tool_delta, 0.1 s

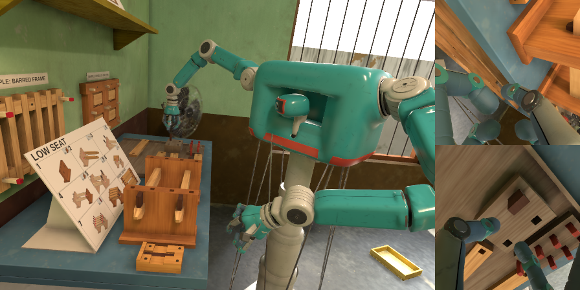R -229 368 1393, 0 100 -1, 100 0 0, 25, tips 0 -19 123, 96 0 108, 0 19 123, -96 0 109. L 79 425 576, -61 68 40, -79 -52 -32, 6, tips 0 0 123, 19 0 91, 0 -19 91, -19 0 91. Base. Camera 505, 3 31 95, 99 -10 0

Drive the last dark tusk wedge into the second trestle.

R518498502500500500499t500500500i501500500m500500500r501500500 L500500500500500500499t500500500i499500501m500499500r501500501
